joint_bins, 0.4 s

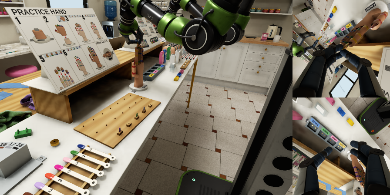R joints 17 5 119 -15 -87 -160, 493 -377 271, 0 0 -100, -75 66 0, 45, tips 0 -31 146, 12 31 147, -12 31 147. L joints -21 19 94 8 -84 -96, 576 -99 278, -2 -79 -62, 63 47 -62, 0, tips 0 5 144, 12 -4 146, -12 -2 146. Torso joints 814. Base. Camera 171 727 433, 34 -82 -46, -92 -40 4

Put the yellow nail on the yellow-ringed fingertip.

128 128 128 128 128 128 91 128 128 128 128 128 128 128 128 128 130 128 124 132 134 126 0 128 128 128 128 128 128 128 128 128 128 128 128 128
